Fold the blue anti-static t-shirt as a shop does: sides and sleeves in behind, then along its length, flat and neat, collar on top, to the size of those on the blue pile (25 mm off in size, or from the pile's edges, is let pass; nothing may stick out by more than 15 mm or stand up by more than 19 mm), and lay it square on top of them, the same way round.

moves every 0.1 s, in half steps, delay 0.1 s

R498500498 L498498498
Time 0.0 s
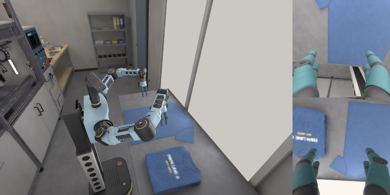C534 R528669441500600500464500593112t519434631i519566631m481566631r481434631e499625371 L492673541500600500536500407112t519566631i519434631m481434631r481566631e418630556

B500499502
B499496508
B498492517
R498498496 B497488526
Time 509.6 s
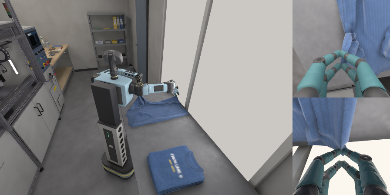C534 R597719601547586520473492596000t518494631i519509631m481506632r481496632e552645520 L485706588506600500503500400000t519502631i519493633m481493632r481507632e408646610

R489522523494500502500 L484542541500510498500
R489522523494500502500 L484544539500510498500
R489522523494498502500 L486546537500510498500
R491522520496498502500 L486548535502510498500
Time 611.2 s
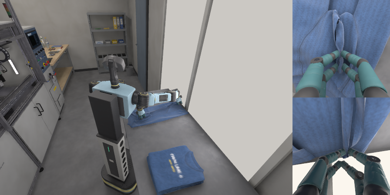C534 R602734575539589524474485595002t518504628i519522630m481504632r481495632e555655496 L490734514513597518556508418000t518506632i519491631m481490632r481506632e432659556

R494496502488500497500t500476502i500501501m500517499r500483499 L500500498494500500500t500516499i500487499m500488498r500516499
R496498502486500495500t500475503i500504502m500517501r500482501 L498498498494500500500t501517500i500484500m500486499r500518499
R496498502486500495500t500482501i500507502r500485501 L498498498494500500500i500485502m500485501r500517501
R496498500486500497500t500494501i500503501 L498500498494500500500t500505501i500494501m500494501r500507501
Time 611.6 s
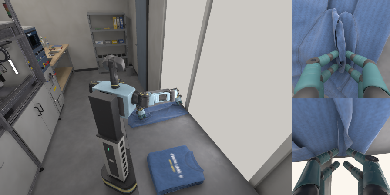C534 R602734576540590518474493596022t518482631i519520630m481516630r481484631e552656500 L491734513512598516556506418020t518519630i519483630m481482630r481517631e432660557

R496498500488500497500m500503500 L498500498494500500500r500501500
R496498500488500497500t500502500r500499500 L498500498494500500500i500501500m500501500r500498500
R496496500488500495500 L500498498494500500500t500495499i500508498m500508498r500491498
R498496494490500496500 L502500494494498500500t500491497i500514496m500514496r500487496
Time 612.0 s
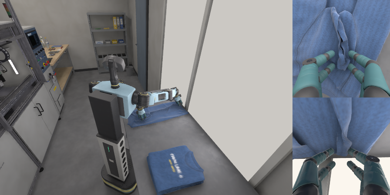C534 R602734576542590511474501596031t518476631i519523631m481523631r481477631e548657505 L491734513512599512556503417031t518524631i519477631m481476631r481524631e431660557

R499498486 L504500490496498498500t500493498i500510497m500510497r500490497
R501498480 L507500486496498498500i500504499m500504499r500496499
R501498476 L507500486t500500501i500499501m500499501r500501501
R501498476498500498500 L507500486i500498502m500498502
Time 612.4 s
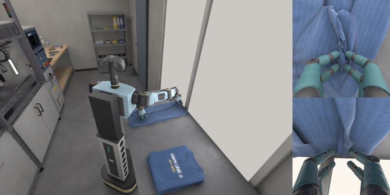C534 R603734575543590507474506596030t518477631i519523631m481523631r481477631e547657506 L492734512512599509557501418012t518516629i519488628m481487628r481513628e431661557

R501498478 L507500486498498498500t500501501i500498502m500498502r500502502
R503498478 L507500486496498498500t500506501i500491502m500491502r500509502
R503498478 L507500486t500506501
R503498478 L507500486i500493501
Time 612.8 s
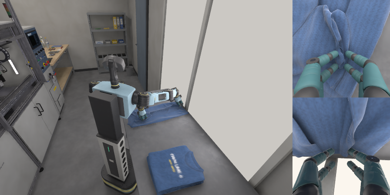C534 R603734571544590506473507596030t518477631i519523631m481523631r481477631e550656502 L493734509512599508558499418018t518518630i519484630m481483630r481516630e432662556

R501496478e511488487 L507498486498498498500
R501496478e511490487 L507498486m500499500
R503496478 L507498488498498498500
R503498478 L507500488
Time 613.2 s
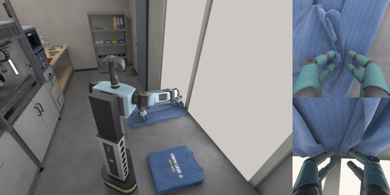C534 R604734568544590506474507596030t518477631i519523631m481523631r481477631e553654499 L495734507513599506558498419029t518523631i519478631m481477631r481522631e433662554

R503496478 L507498488
R501490482 L507490488
R499482486502500500500 L506482492502498500500
R500476490504500502500 L504474496506498500500
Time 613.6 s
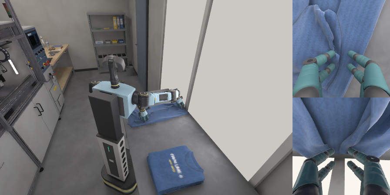C534 R605734564544590506474507596030t518477631i519523631m481523631r481477631e555653495 L497734505513599506559497419029t518523631i519477631m481477631r481523631e435662552

R498470490506500502500 L504468498506500500500
R496466492 L506464498506504500500
R496462494504500500500 L506462502504506500500
R494462496 L506460506502506500500
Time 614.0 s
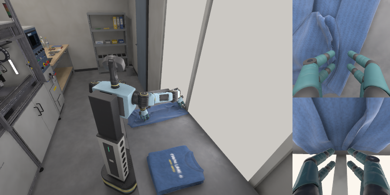C534 R605729563543590508473504596030t518477631i519523631m481523631r481477631e558650491 L498729505513599509559499419029t518523631i519477631m481477631r481523631e437660552

R494462496504500500500 L507458512500508500500
R492460496 L505460514500508500500
R490460494 L505460516502508498500
R488462497502500500500 L505464518502506498500
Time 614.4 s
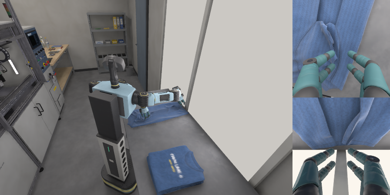C534 R605723562544589510473502596030t518477631i519523631m481523631r481477631e560648487 L500722506513599509555500417029t518523631i519477631m481477631r481523631e437656553

R490466494502500500500 L505466520502506498500
R490470496502500500500 L503470520500506500500
R492474496502500500500 L503476518500506500500
L501484512
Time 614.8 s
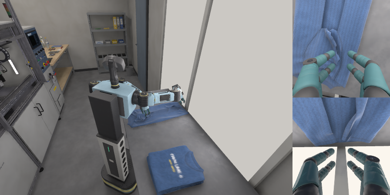C534 R603717562544589512473501596030t518477631i519523631m481523631r481477631e561645484 L501716510515599509552500414029t518523631i519477631m481477631r481523631e435653555

R496490498
hold
hold
hold
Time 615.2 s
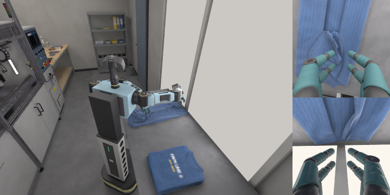C534 R603715562543589512473500596030t518477631i519523631m481523631r481477631e561645483 L501714511515599509550500414029t518523631i519477631m481477631r481523631e435652556

R486496495500494500500t500498500i500502500m500502500r500498500 L492498506500494500500t500502500i500498500m500498500r500502500
R472494493498488502500 L489498515500488500500
R461492490496482502500e505488484 L485496523498482500500t500502500i500498500r500502500e483510515
R457492490494480504500 L483496525498480500500
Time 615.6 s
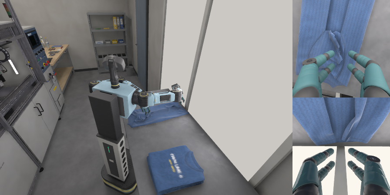C534 R600715561542590513469500595033t518475631i519524631m481524631r481475631e562644482 L501714513514599509554500416032t518524631i519476631m481475631r481524631e434652556

R453492488494478504500 L481496529498478500500
R451492490492476504500 L480496531498478500500
R449492488492474504500 L480496531498476500500
R445492489492472504500 L478496533496476500500
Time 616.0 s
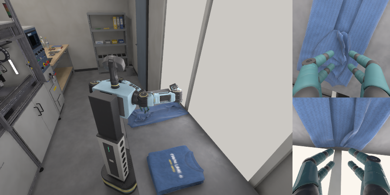C534 R592714560539591516456503590034t518475631i519525631m481525631r481475631e563642478 L498713518513599509565499424034t518525631i519475631m481475631r481525631e431654559

R443492487492470506500 L478496535496474502500
R441492487492468506500 L476496535496472502500
R439492487492468506500 L474496535498470502500
R439492487490468506500 L474496535498470500500
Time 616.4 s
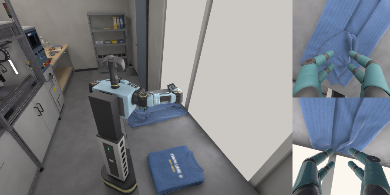C534 R583712558533593518440505580034t518475631i519525631m481525631r481475631e563642474 L494712525511599509576497435034t518525631i519475631m481475631r481525631e426654563

R437492487490466506500 L472496537498468500500
R435492487490464506500 L472496537496468500500
R433492487490464506500 L472496537496466502500
R431492487490464506500 L470498538496466502500
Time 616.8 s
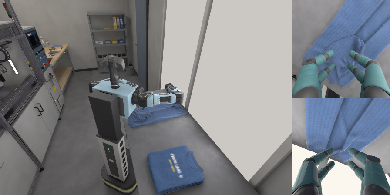C534 R572711556525595519425507565034t518475631i519525631m481525631r481475631e564641471 L490712531509599509587496451034t518525631i519475631m481475631r481525631e420654567

R431494487490462508500 L470498536496466502500
R431494487490462508500 L470498536496466502500
R431496487488460509500e498492504 L470498536496464502500
R431496487488460509500e498488508 L468498536496464502500
